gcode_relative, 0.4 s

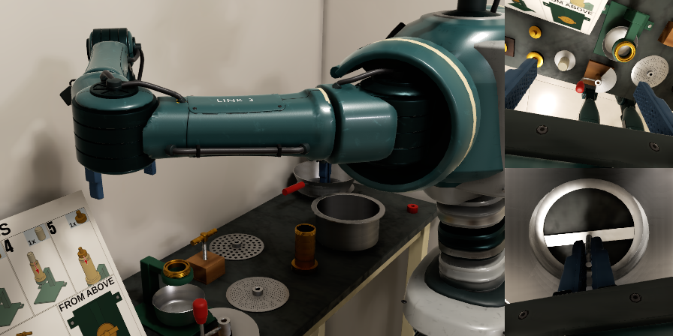R 509 -548 39, -1 0 -100, 0 -100 0, 8. L 486 238 322, 0 0 -100, 0 -100 0, 110. Base. Camera -181 873 680, 51 -78 -36, -84 -55 -1

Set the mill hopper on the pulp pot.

T1 G91 G1 X0.0 Y0.6 Z4.5 A0.0 B0.0 C0.0 S0.5
